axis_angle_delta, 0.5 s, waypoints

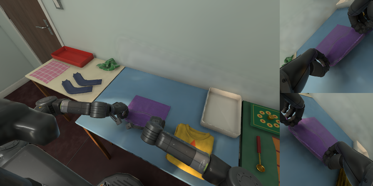R 431 -87 47, 2 -1 -100, 98 19 2, 0, tips 16 47 121, 21 56 125, 4 51 123, -12 50 122, -28 53 109. L 431 103 47, 2 0 -100, -98 20 -2, 0, tips 16 -45 122, 21 -58 125, 4 -57 124, -13 -53 122, -27 -54 110. Base. Camera 117 -206 725, 58 34 -74, 45 -89 -5

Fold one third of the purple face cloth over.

right position: 0.0 0.0 0.1; rotation: -0.01 1.00 0.04 0.2; thumb: 0.2 1.3 -0.6; index: -0.1 -1.2 -0.4; middle: 0.0 -0.1 -0.1; ring: 0.0 0.0 0.0; little: 0.1 -0.1 0.0
left position: 0.1 0.0 0.1; rotation: -0.06 0.99 -0.14 0.4; thumb: 0.2 -1.3 -0.6; index: -0.1 1.2 -0.5; middle: 0.0 0.6 -0.2; ring: 0.0 0.1 0.0; little: 0.0 0.1 0.0
base: 0.0 0.0 0.0
